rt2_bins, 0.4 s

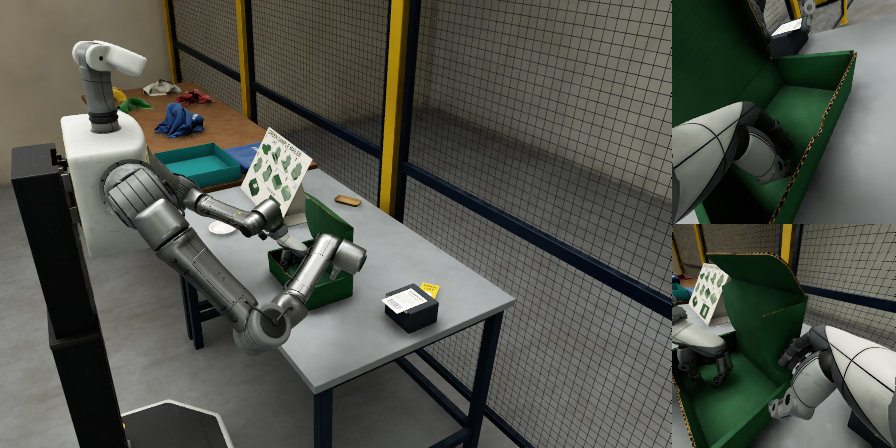R 628 -104 128, -14 50 -85, 85 51 16, 56, tips 12 13 134, 25 83 136, 6 88 135, -11 89 132. L 547 66 20, -14 -7 -99, -86 51 9, 16, tips 16 -34 135, 25 -67 135, 7 -66 134, -11 -43 72. Base. Camera -28 -1387 1063, 39 79 -48, 90 -44 2

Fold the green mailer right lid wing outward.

0 127 106 123 128 134 128 107 128 128 128 128 131 128 128 128 128 128 128 128 128 128 128 128 128 128 180 128 128 128 128 128 128 128 128 128 128 128 128 128 128 128
